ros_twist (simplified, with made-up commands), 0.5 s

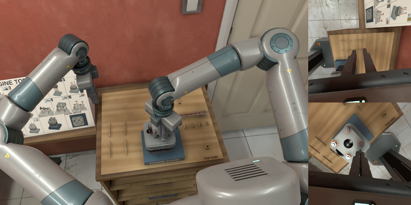R 413 97 229, 0 0 -100, -79 -61 0, 3. L 584 347 285, 0 -1 -100, 99 10 0, 22. Base. Camera -5 151 1017, 59 -4 -81, -12 -99 -4

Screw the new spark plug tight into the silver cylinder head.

right_twist: {linear: {x: 0.001, y: 0.000, z: 0.000}, angular: {x: 0.00, y: 0.01, z: -2.07}}
right_gripper: {position: 0.000}
left_twist: {linear: {x: 0.000, y: 0.000, z: 0.000}, angular: {x: 0.00, y: 0.00, z: 0.00}}
left_gripper: {position: 0.022}
cmd_vel: {linear: {x: 0.000, y: 0.000}, angular: {z: 0.000}}
